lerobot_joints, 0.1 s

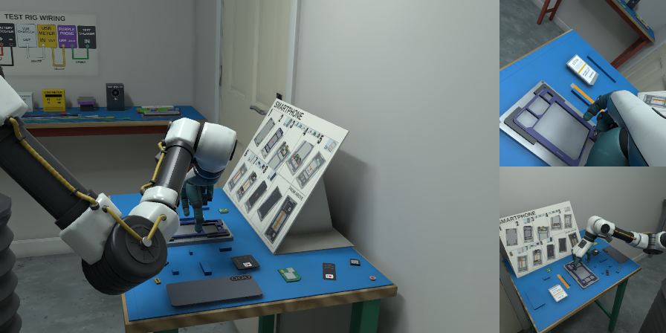R joints 14 39 111 62 -84 -27, 467 -309 47, 0 0 -100, 70 71 1, 50, tips 15 1 124, 15 89 123, 6 43 74, -10 40 66, -21 39 60. Torso joints 320. Base. Camera -452 -801 480, 89 35 -28, 38 -93 4
{"j1.pos": 14.3, "j2.pos": 39.0, "j3.pos": 111.4, "j4.pos": 61.9, "j5.pos": -84.4, "j6.pos": -26.8, "grip.pos": 52, "thumb_x.pos": 15.2, "thumb_y.pos": 1.2, "thumb_z.pos": 123.6, "index_x.pos": 15.1, "index_y.pos": 88.8, "index_z.pos": 122.9, "middle_x.pos": 6.0, "middle_y.pos": 43.5, "middle_z.pos": 74.4, "ring_x.pos": -9.8, "ring_y.pos": 40.1, "ring_z.pos": 66.5, "little_x.pos": -21.3, "little_y.pos": 39.2, "little_z.pos": 59.7, "t1.pos": 320.2, "forward.pos": 0.0, "left.pos": 0.0, "turn_left.pos": 0.0}

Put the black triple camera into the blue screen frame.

{"j1.pos": 9.6, "j2.pos": 47.9, "j3.pos": 114.8, "j4.pos": 75.8, "j5.pos": -82.8, "j6.pos": -36.4, "grip.pos": 36, "thumb_x.pos": 15.7, "thumb_y.pos": 12.4, "thumb_z.pos": 111.5, "index_x.pos": 16.0, "index_y.pos": 77.7, "index_z.pos": 107.5, "middle_x.pos": 5.7, "middle_y.pos": 43.8, "middle_z.pos": 74.3, "ring_x.pos": -9.7, "ring_y.pos": 39.9, "ring_z.pos": 66.9, "little_x.pos": -21.1, "little_y.pos": 39.3, "little_z.pos": 59.7, "t1.pos": 320.3, "forward.pos": 0.0, "left.pos": 0.0, "turn_left.pos": 0.0}
